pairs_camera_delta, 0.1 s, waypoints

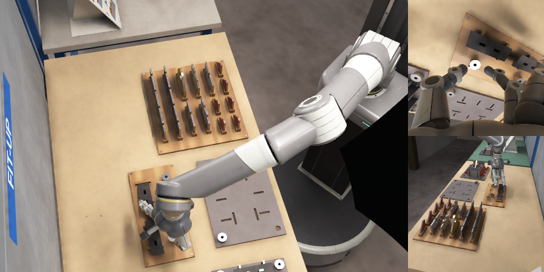R -92 281 1490, -6 49 87, -57 -73 37, 37, tips 0 -31 176, 30 125 157, 0 29 178, -30 123 158. Base. Camera 1477, 3 -53 -85

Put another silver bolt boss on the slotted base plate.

position x=+0 y=+9 z=+13 grip=-1 thumb thumb_x=+0 thumb_y=+0 thumb_z=+0 index index_x=+0 index_y=-1 index_z=+0 middle middle_x=+0 middle_y=+0 middle_z=-1 ring ring_x=+0 ring_y=+2 ring_z=-2 | base forward=+1 left=+0 turn_left=+0.0
